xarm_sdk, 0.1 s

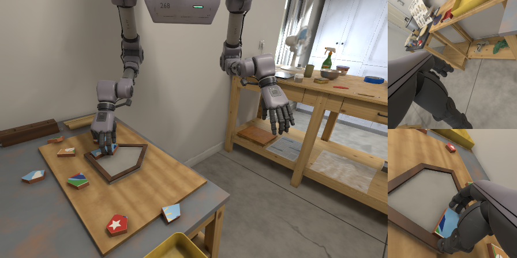R 257 -288 47, 0 -1 -100, 100 -2 0, 65, tips 15 7 124, 24 87 125, 5 87 125, -12 42 59, -27 39 53. L 306 321 161, -2 19 -98, -100 -2 1, 96, tips 15 12 123, 26 -105 124, 5 -106 125, -16 -106 122, -40 -102 103. Base. Camera 969 -24 485, -89 8 -46, 8 100 3
right.set_servo_cartesian([257.5, -287.6, 46.8, -179.9, 0.3, 88.9])
right.set_gripper_position(575)
right.move_thumb(14.6, 6.8, 124.4)
right.move_index(24.1, 86.8, 125.2)
right.move_middle(5.0, 86.6, 125.2)
right.move_ring(-11.6, 41.8, 58.9)
right.move_little(-27.5, 39.0, 53.1)
left.set_servo_cartesian([306.1, 321.0, 160.8, 179.3, 11.1, -88.8])
left.set_gripper_position(850)
left.move_thumb(15.0, 12.0, 123.1)
left.move_index(25.9, -105.4, 124.4)
left.move_middle(5.0, -106.2, 125.3)
left.move_ring(-16.1, -106.3, 121.7)
left.move_little(-39.7, -102.0, 103.2)
base.move(0.0, 0.0, 0.0)

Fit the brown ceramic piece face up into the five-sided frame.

right.set_servo_cartesian([257.5, -290.1, 62.1, -179.9, 0.3, 87.9])
right.set_gripper_position(580)
right.move_thumb(14.8, 7.1, 124.4)
right.move_index(24.0, 86.9, 125.2)
right.move_middle(5.0, 86.9, 125.2)
right.move_ring(-11.6, 40.3, 64.8)
right.move_little(-27.5, 38.0, 57.5)
left.set_servo_cartesian([306.1, 320.9, 160.8, 179.3, 11.1, -88.8])
base.move(-0.1, 0.2, 0.0)
